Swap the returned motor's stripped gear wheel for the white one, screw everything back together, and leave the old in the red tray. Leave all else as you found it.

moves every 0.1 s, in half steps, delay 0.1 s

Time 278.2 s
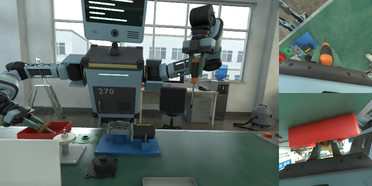C509 R391566406584554509489500599039e318503465 L558498392500600500572500431029e600477447

hold
hold
hold
hold
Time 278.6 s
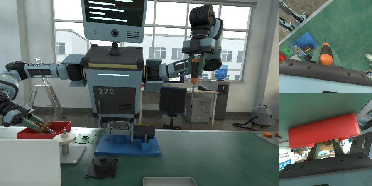C509 R391566406583554509489500599042e318503465 L558498392500600500572500431029e600477447

hold
hold
hold
R474472497
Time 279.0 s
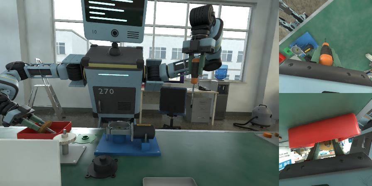C509 R391566406583554509489500599042e318503465 L558498392500600500572500431029e600477447

R450438493
R455408492
R482396491501500504500
R525414478501500521500
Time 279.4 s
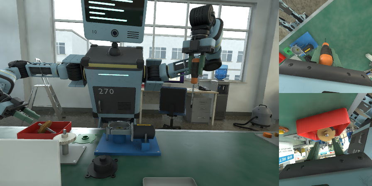C509 R383554405583554509489500599042e318500470 L558498392500600500572500431029e600477447

R565446459499500535500
R592478444498502545500
R599500437497504551497e528518363
R604506437496504553500
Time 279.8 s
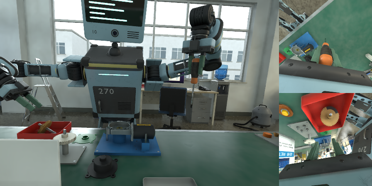C509 R398542395565576508490498599042e321502451 L558498392500600500572500431029e600477447

R600504435494504552500
R597506437494506552500
R597506439495506550500
R594506440495506550500e634464368
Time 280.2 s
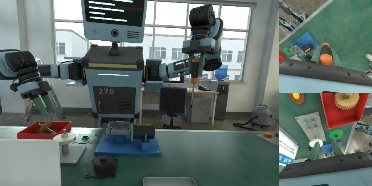C509 R416543383535594505493498600039e334502424 L558498392500600500572500431029e600477447

R587510445493504548500
R562518461495502534500
R532530482498502516500
R510522494
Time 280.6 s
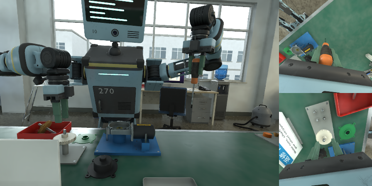C509 R435545372503600501496499600039e362496401 L558498392500600500572500431029e600477447

R500510500500500500500
R500502500
hold
hold
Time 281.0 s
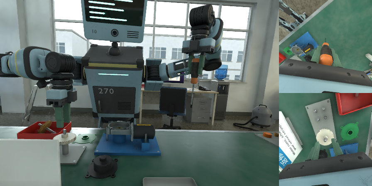C509 R436548371500600500497500600039e364497400 L558498392500600500572500431029e600477447

hold
hold
hold
R503524497500500500494
R505548495
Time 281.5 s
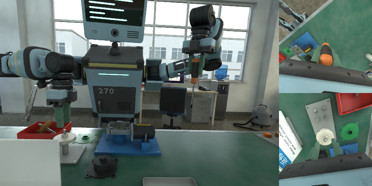C509 R436548371501600500497500600036e364497400 L558498392500600500572500431029e600477447

R505552497
R501538498
R500520500
hold
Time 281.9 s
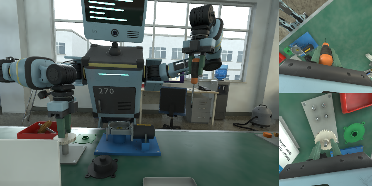C509 R436558370500600500497500600033e365502399 L558498392500600500572500431029e600477447

hold
R500500500500500500467
hold
hold
